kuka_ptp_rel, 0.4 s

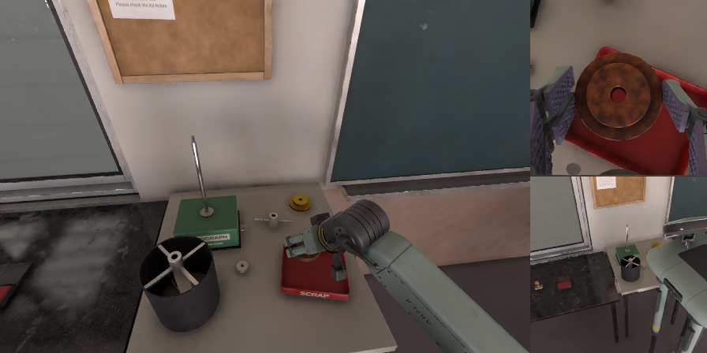R joints 113 77 -80 134 -102 73 -160, 599 -246 108, 56 4 -83, 1 -100 -4, 79. Torso joints 610. Base. Camera 240 -26 615, 77 -24 -59, -30 -95 0

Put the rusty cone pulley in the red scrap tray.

PTP_REL {A1 5.70, A2 -2.77, A3 -4.91, A4 -0.38, A5 -2.27, A6 -2.41, A7 -5.03}
GRIP(65.7)
